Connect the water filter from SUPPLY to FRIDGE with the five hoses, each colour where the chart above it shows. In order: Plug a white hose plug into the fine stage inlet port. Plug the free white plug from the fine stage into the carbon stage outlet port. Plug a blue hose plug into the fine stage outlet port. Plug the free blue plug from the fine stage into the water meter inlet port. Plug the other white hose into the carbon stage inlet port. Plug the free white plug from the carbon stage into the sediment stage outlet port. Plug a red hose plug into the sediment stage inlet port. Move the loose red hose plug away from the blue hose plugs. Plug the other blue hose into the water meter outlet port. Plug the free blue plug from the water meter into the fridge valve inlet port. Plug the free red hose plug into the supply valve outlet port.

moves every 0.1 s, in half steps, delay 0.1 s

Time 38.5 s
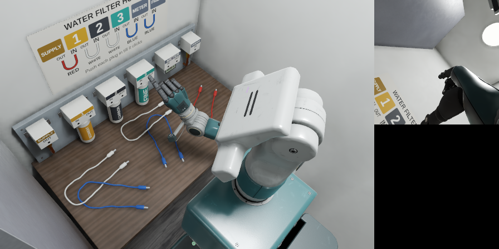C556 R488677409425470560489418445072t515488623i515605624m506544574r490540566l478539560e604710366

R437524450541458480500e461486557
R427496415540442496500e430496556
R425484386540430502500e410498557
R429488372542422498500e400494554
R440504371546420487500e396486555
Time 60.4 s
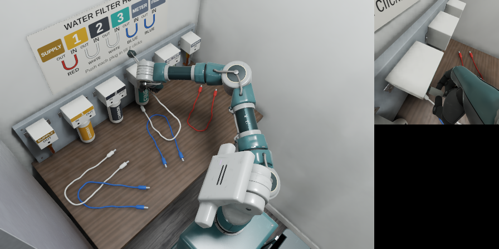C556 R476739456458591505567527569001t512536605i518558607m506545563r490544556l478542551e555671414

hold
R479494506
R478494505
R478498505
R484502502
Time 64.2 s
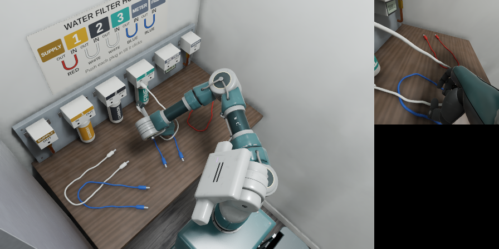C556 R496770424482594529588503547013t517527606i517567608m506544574r490540566l479539560e549683415

R503510490
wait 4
R499498498
hold
hold
hold
R494518502500500503500t500502500i500499500
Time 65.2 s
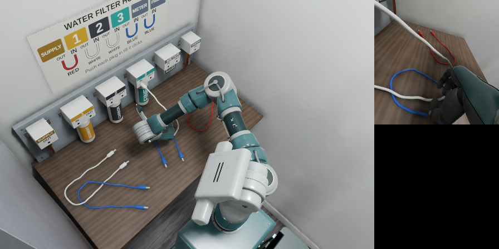C556 R497773422486595528590500544013t517527606i517567608m506544574r490540566l478539560e546686414

R489538506501500504500t501506498i501495498m500500498r500500499l500500498
R489546506501500504500t500502499i500498499m501500500r500500501l501500500
R491536505500500503500t500506498i501494498m500500498r500500498l501500498
R497530502t500499501i500500501m500500501r500500501l500500501
R498526501t500503499i500496499m500500499r500500498l500501499
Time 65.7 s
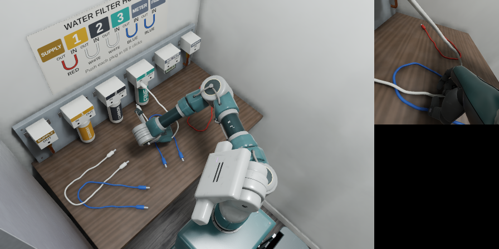C556 R494782424484595527590502543006t518532605i518563606m507543573r490540565l479539559e544691414

R499516498t500497502i499503502m500500502r500500501l500500501
Rt500497501
Rr500500502
Rt500496501
hold
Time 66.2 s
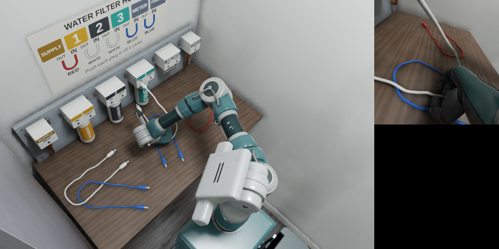C556 R494784424484595527590503544008t518531606i518564608m506543574r490540566l479539559e543693414

Rt500497501
Rt500501501i501497500
Rt500503500i501495500
Rt500504500
Rt500504500i500495500
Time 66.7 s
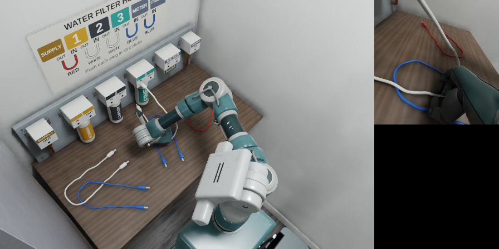C556 R494784424484595527590503544007t518530606i518561608m506543575r490540567l479539559e543693414

Rt500504500i500495500r500500499
Ri500495500
Rt500504499i501495500
Rt500504500i501495500
Ri501496500
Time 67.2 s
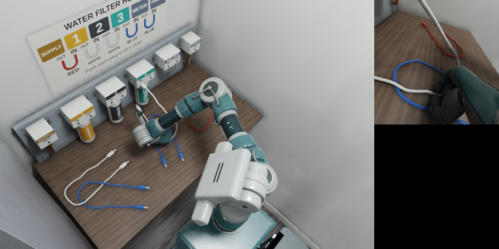C556 R494784424484595527590503544000t518534606i519554608m506543574r490540566l479539559e543693414

Rt499504500i500496500
Rt499504500i500495499
Rt499502499i500497499
Rt500503498i501496498m500500499
Rt500507496i501494496m500500497r500500498l500501498
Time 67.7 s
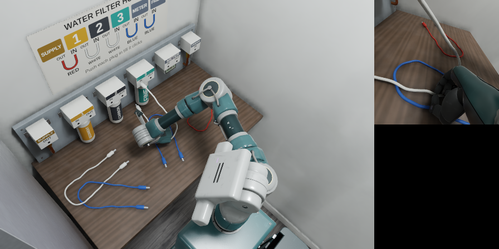C556 R494784424484595527590503544000t518535607i519552609m506543574r490540566l479539559e543693414

Rt501509496i502492495r500500497l501500497
Rt500509496m500500497
Rm500500497r500500497l501500497
Rm500500497r500500497
Rm500500497l500500498
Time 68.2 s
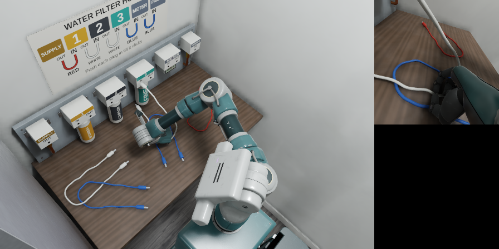C556 R494784424484595527590503544000t519535607i523551608m507544570r490540562l479539556e543693414

Rm500500497r500500497l500500498
Rm500500497l500500498
Rm500500497r500501497l500501498
Rm500500497l500501498
hold
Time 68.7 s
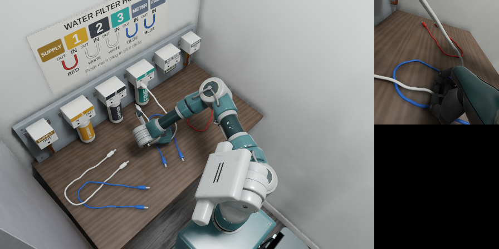C556 R494784424484595527590503544000t519535607i523551608m507544565r491540558l479540553e543693414

Rm500501498r499501499l500501499
R500498500501498502500t499508496i498494496m500501499
R495482504504492502500t498503498i497499498m500500503r500500502l500500501e503482500
R492468512505486503500t498497499i496509500m500500506r500499506l500499503
R480466523507480505500t498493501i497514500m500501508r500499505l501498507
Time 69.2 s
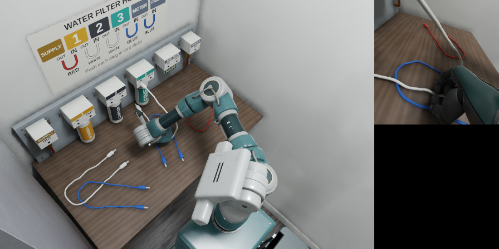C556 R493783425482594528588503547000t519535607i520552608m507544565r490541558l478541552e543692414

R473478537508476504500t499491502i497514500m500500506e517498505
R465490549508474504500t500494501m500500505r500500502e514512504
R461496557509472505500t500498499i499503500m500499503r500500502l500500502e514512504
R459496558511472507500r500500502
R459496558511472507500i500499500r500500502l500500501
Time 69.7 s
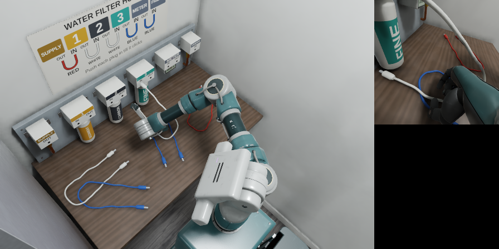C556 R485779437472592529576503565013t517527607i517567608m507544574r490540564l479539559e546690415

R460498555509472505500r500500502e507512502
R463500553509474505500e511522504
R470504542507482505500
R478508530505488503500
R482514519502492503500
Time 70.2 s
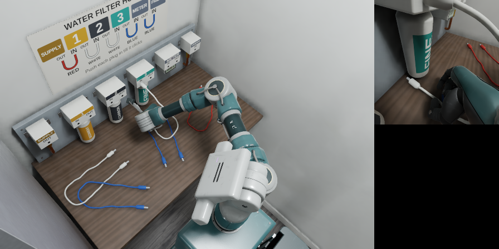C556 R476779450463588528562501579012t517528606i517566608m507544574r490540566l479539560e548693415

R487520513
R490522510501498502500
R493520508
R497514502
R499504498
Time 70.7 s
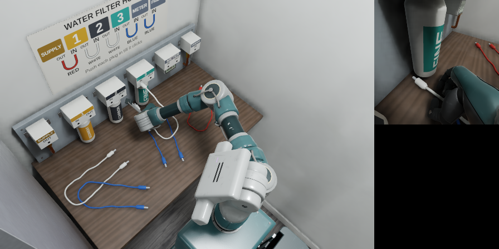C556 R473784453461588528559500581012t517528606i517566608m507544574r490540566l479539560e545697414

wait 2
Rt500504500i500496500
Rt500505500i500495500
hold
Ri500495500
Ri500495500
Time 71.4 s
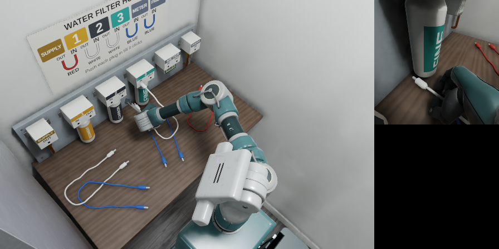C556 R473784453462588528559500580006t517532606i518562608m507544574r490540566l479539560e545697414

Rt500501500i501495500
Rt500502500i501495500
Rt500503500i500495500
Rt500504500i500495500
Ri500495499
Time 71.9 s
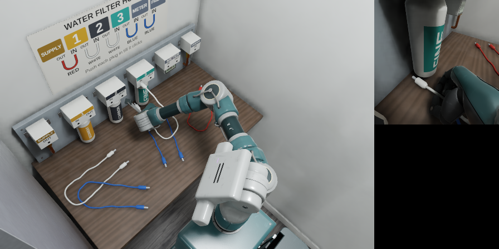C556 R473784453462588528559500580000t517534607i519555608m507544574r490540566l479539560e545697414

Rt501504499i501494498
Rt501502499i501494498
Rt501501499i501497498
Rt501505497i501495496m500500499r500500499l500500499
Rt501508496i501493495m500500497r500500497l501500497
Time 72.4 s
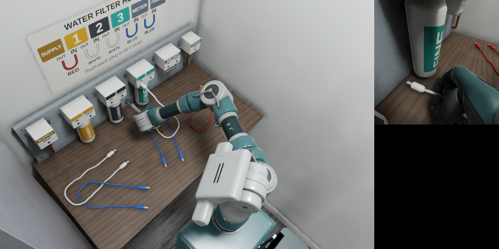C556 R473784453462588528559500580000t517534607i519552609m507544574r490540566l479539560e545697414

Rt501509496i501492495
Rm500500497r500500497
Rm500500497r500500497l501500497
Rm500500497
Rm500500497r500500497
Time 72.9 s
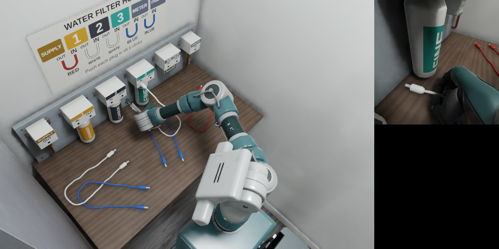C556 R473784454462588528559500580000t517535606i519552608m507544570r490540563l479539556e545697414

Rm500500497l500500498
Rm500500497r500500497l500500498
Rm500500497
Rm500500497r500501497l500501498
Rm500501498
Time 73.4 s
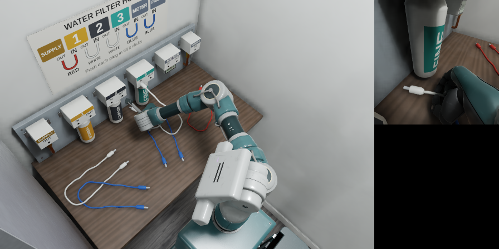C556 R473784454461588528559500581000t517535606i519552608m507544565r490540560l479539553e545697414

Rm500501498r500501498
Rr500501498l500501499
R496500488
R490496475500494500500r500501498
R483494457499490498500l500501500
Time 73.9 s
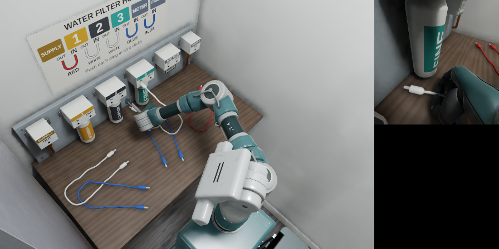C556 R473784453461588528559500581000t517536606i519552608m507545563r490542557l479541551e545697414

R481492444498484497500r500501499
R480492437498480497500l500501500
R484494431498478497500
R489496425496478495500
R494496423498476494500
